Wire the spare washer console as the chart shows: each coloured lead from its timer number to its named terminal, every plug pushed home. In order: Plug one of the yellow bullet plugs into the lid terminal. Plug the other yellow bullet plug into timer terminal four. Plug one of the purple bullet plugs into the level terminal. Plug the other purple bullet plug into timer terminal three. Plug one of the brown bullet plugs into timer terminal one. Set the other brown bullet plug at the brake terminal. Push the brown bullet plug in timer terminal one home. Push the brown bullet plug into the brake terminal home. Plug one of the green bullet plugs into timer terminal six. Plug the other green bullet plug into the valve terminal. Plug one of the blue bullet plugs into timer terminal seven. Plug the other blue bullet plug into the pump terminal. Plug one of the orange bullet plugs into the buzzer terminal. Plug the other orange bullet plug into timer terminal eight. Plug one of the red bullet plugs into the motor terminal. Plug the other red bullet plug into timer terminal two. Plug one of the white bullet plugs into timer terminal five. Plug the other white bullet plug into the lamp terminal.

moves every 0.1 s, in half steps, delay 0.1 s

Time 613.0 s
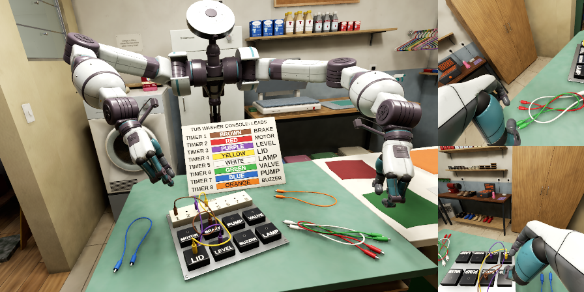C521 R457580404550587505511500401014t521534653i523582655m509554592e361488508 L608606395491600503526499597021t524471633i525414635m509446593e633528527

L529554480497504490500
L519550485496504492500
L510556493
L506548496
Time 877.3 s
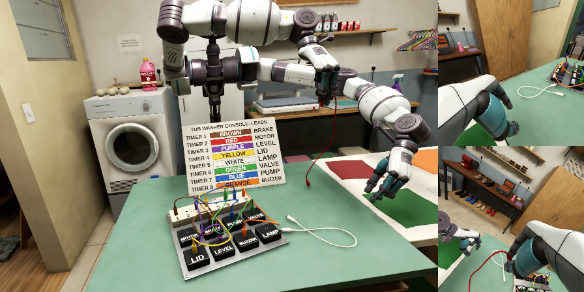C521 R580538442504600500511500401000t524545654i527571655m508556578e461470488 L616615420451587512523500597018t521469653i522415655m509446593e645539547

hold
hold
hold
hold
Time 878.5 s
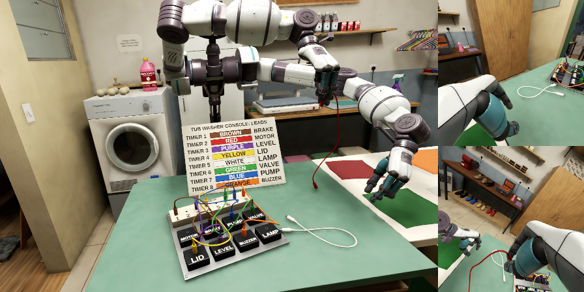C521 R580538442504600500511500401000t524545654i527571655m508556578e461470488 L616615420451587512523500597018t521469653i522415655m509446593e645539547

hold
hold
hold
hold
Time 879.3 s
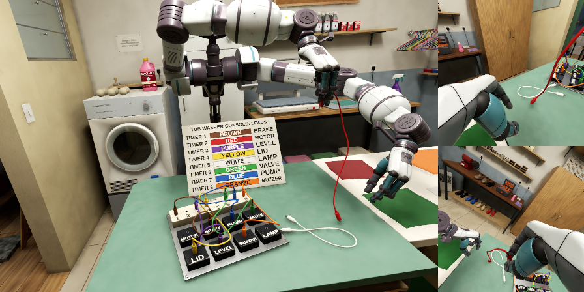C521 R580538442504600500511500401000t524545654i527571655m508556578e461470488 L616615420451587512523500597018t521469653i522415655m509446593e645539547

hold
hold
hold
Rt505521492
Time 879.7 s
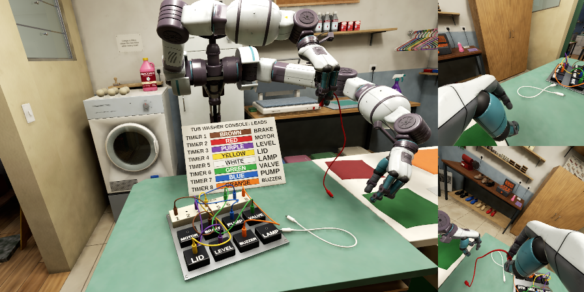C521 R580538442504600500511500401000t524545654i527571655m508556578e461470488 L616615420451587512523500597018t521469653i522415655m509446593e645539547

R500500500500502500500 L504500502
R502500500500504500500 L510500505500498500500
R506500498500506500500 L519498511500494500500
R512500499500510500500e520512499 L533496518500488500500
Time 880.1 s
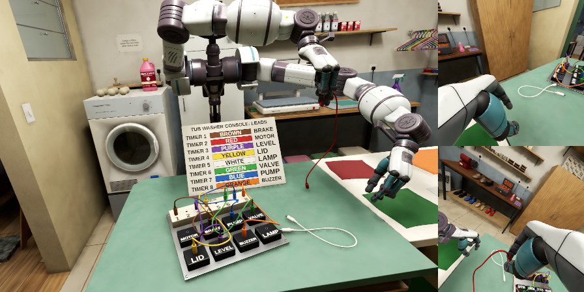C521 R580538442504600500509500400000t524545653i527571655m508556578e461470488 L618615421451587511522500597018t521469653i522415655m509446593e645539547

R516500499500514500500e526524495 L547494527500484500500
R518502499500516500500e532522498 L550494533500480500500
R516502497500518500500e536520500 L548494535500476500500
R516500497500518500500e538518502 L540496538500476500500
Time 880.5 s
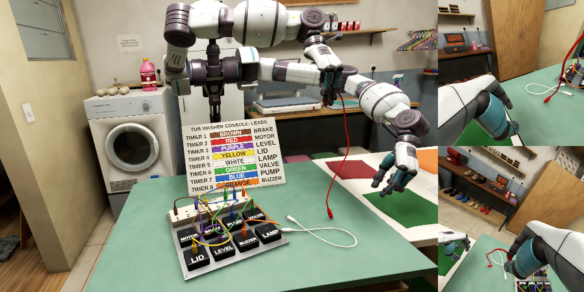C521 R584538441504600500498500400000t524545653i527571655m508556578e466474488 L627614427451587505509499600018t521469653i522415655m509446593e650537556

R516498497498518500500e538516504 L530494540498474500500
R516502497498518502500e534524504 L518500543500474500500
R516502497500518502500e538528502 L510500543500474500500
R518500495500518500500e534522506 L506498540500474500500
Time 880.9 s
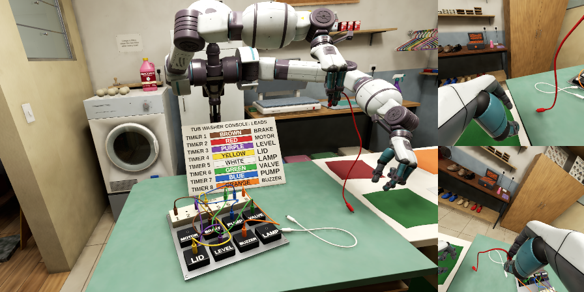C521 R587538441504600499484500401000t524545653i527571655m508556578e474479488 L633613435451587495490500599018t521469653i522415655m509446593e656533570

R516508495500516500500e538524504 L498510546500474500500
R518498495498516500500e538518508 L492498540498472500500
R516504497500518502500e540522510 L488504543500474500500
R516502497500518500500 L484502539500474500500
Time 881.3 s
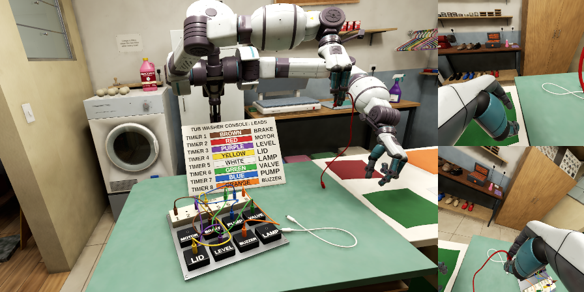C521 R591539440504600499472500404000t524545653i527571655m508556578e482483489 L632614444453587485469500595018t521469653i522415655m509446593e660527582

R516500495498518500500 L482504539500476500500
R516502497498516502500 L480504537500476500500
R516502497498516502500 L484504531500480500500
R516502497500516500500 L489502519500486500500
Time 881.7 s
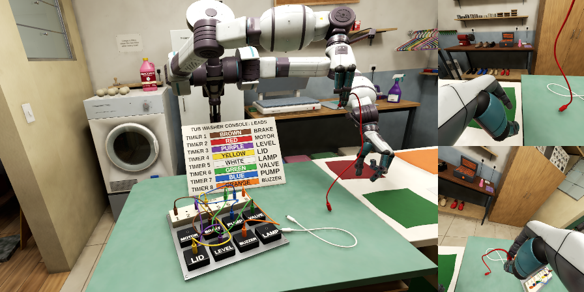C521 R594539439503600499459500409000t524545653i527571655m508556578e490486492 L628614452456587477453500588018t521469653i522415655m509446593e661525592

R514504497500514500500 L493502512500492500500
R506506496
R504506498498504500500
hold
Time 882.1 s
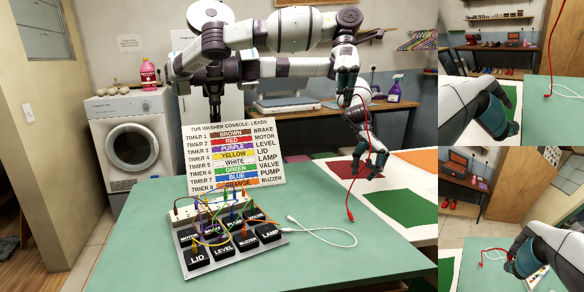C521 R597540438503600498452500412000t524545653i527571655m508556578e497488495 L627615454458587474448500586018t521469653i522415655m509446593e662526595

L500498500
hold
hold
R500500500
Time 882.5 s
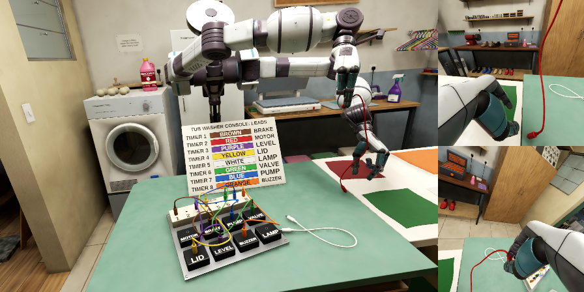C521 R597540438503600498451500413000t524545653i527571655m508556578e497488496 L627614454458587474448500586018t521469653i522415655m509446593e662526595

hold
hold
hold
hold
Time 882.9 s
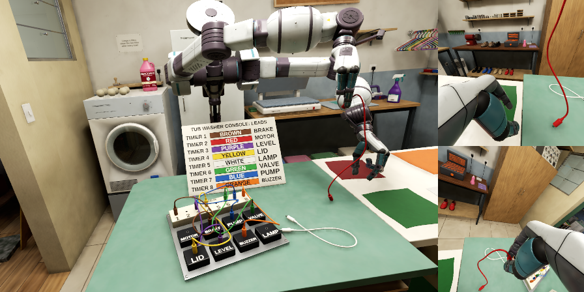C521 R597540438503600498451500413000t524545653i527571655m508556578e497488496 L627615454458587474448500586018t521469653i522415655m509446593e662526595

hold
hold
hold
hold
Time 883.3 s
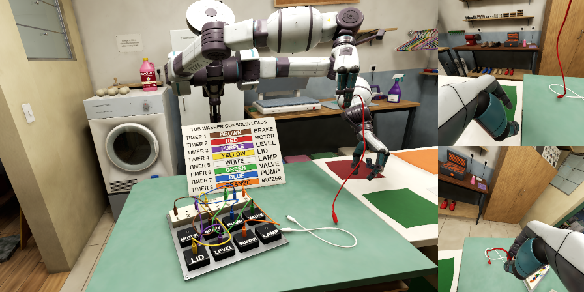C521 R597540438503600498451500413000t524545653i527571655m508556578e497488496 L628615454458587474448500586018t521469653i522415655m509446593e662526595

hold
hold
hold
hold
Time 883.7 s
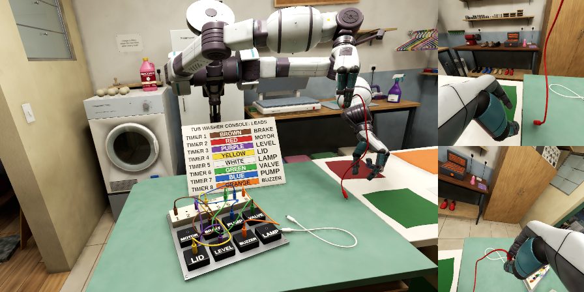C521 R597540438503600498451500413000t524545653i527571655m508556578e497488496 L627614454458587474448500586018t521469653i522415655m509446593e662526595

hold
hold
hold
hold
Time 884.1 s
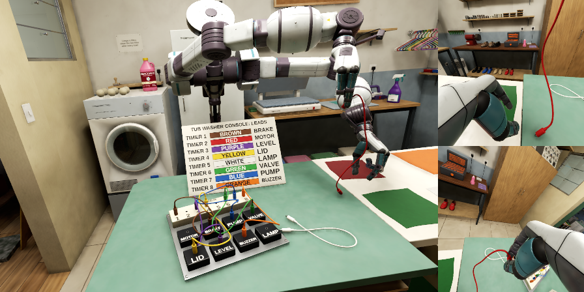C521 R597540438503600498451500413000t524545653i527571655m508556578e497488496 L627615454458587474448500586018t521469653i522415655m509446593e662526595

hold
hold
hold
hold
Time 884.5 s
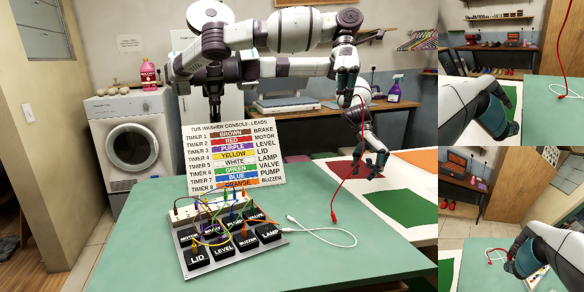C521 R597540438503600498451500413000t524545653i527571655m508556578e497488496 L627615454458587474448500586018t521469653i522415655m509446593e662526595

Rt504520493
hold
hold
hold
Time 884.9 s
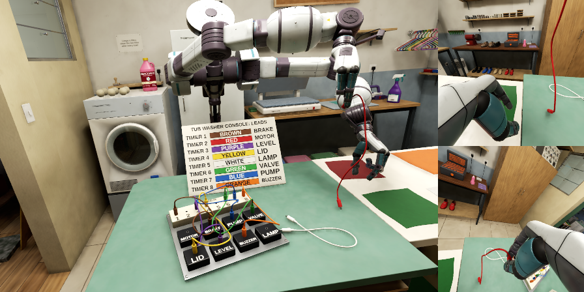C521 R597540438503600498451500413000t524545653i527571655m508556578e497488496 L627615454458587474448500586018t521469653i522415655m509446593e662526595

hold
hold
hold
hold
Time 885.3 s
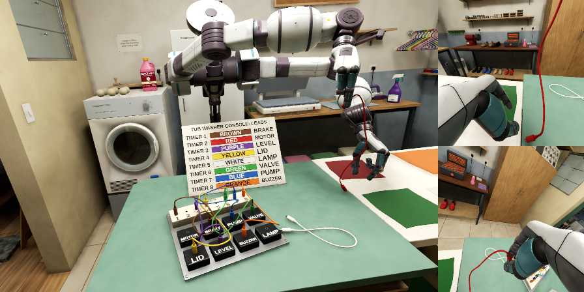C521 R597540438503600498451500413000t524545653i527571655m508556578e497488496 L627615454458587474448500586018t521469653i522415655m509446593e662526595

hold
hold
hold
hold
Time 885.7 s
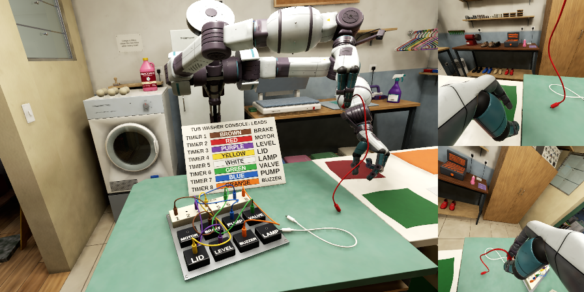C521 R597540438503600498451500413000t524545653i527571655m508556578e497488496 L627615454458587474448500586018t521469653i522415655m509446593e662526595

hold
hold
hold
hold
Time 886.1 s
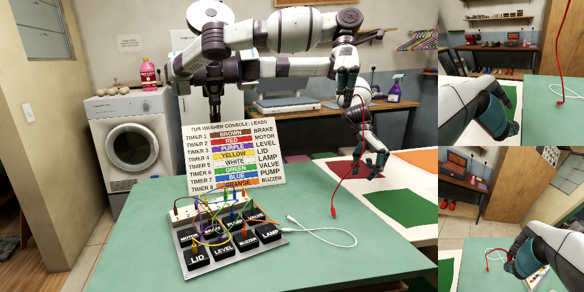C521 R597540438503600498451500413000t524545653i527571655m508556578e497488496 L627615454458587474448500586018t521469653i522415655m509446593e662526595

hold
hold
hold
hold
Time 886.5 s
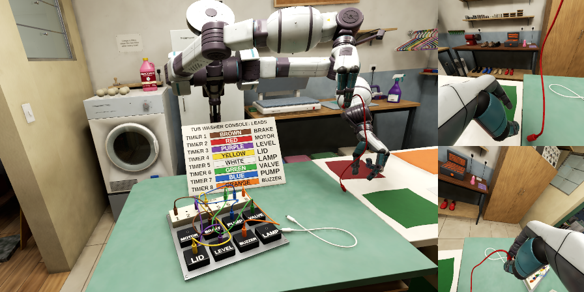C521 R597540438503600498451500413000t524545653i527571655m508556578e497488496 L627615454458587474448500586018t521469653i522415655m509446593e662526595

hold
hold
hold
hold
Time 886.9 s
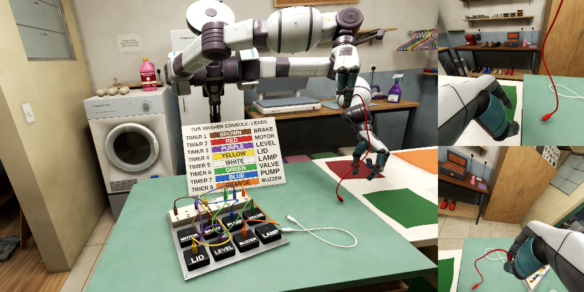C521 R597540438503600498451500413000t524545653i527571655m508556578e497488496 L627615454458587474448500586018t521469653i522415655m509446593e662526595

hold
hold
hold
hold
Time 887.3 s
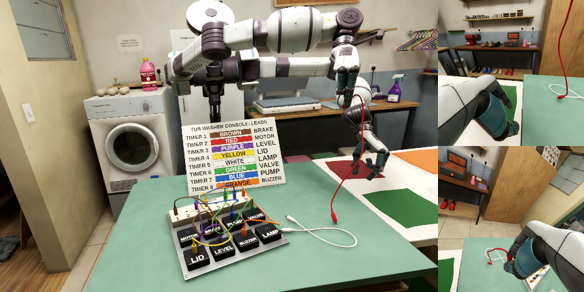C521 R597540438503600498451500413000t524545653i527571655m508556578e497488496 L627615454458587474448500586018t521469653i522415655m509446593e662526595

hold
hold
hold
hold
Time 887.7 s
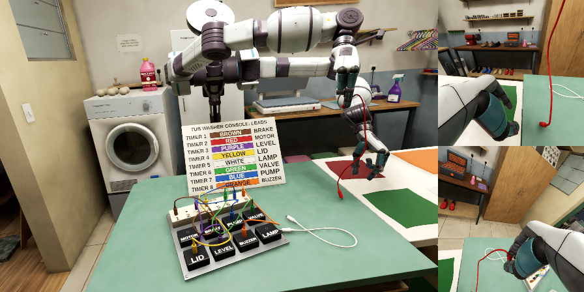C521 R597540438503600498451500413000t524545653i527571655m508556578e497488496 L627615454458587474448500586018t521469653i522415655m509446593e662526595

hold
hold
hold
hold
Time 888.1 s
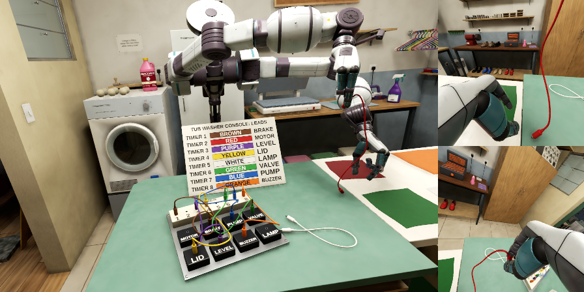C521 R597540438503600498451500413000t524545653i527571655m508556578e497488496 L627615454458587474448500586018t521469653i522415655m509446593e662526595

hold
hold
hold
hold
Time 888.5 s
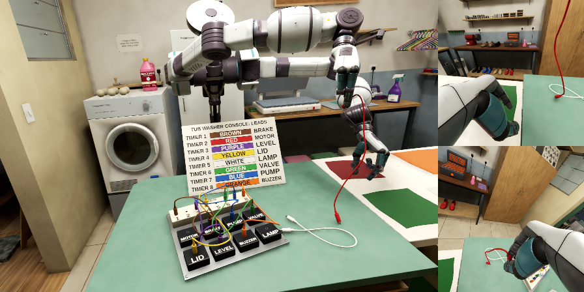C521 R597540438503600498451500413000t524545653i527571655m508556578e497488496 L627615454458587474448500586018t521469653i522415655m509446593e662526595

hold
hold
hold
hold
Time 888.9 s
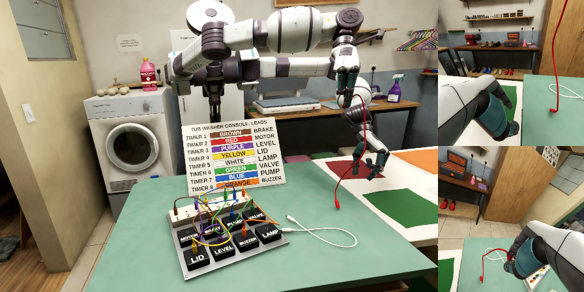C521 R597540438503600498451500413000t524545653i527571655m508556578e497488496 L627615454458587474448500586018t521469653i522415655m509446593e662526595

hold
hold
hold
hold
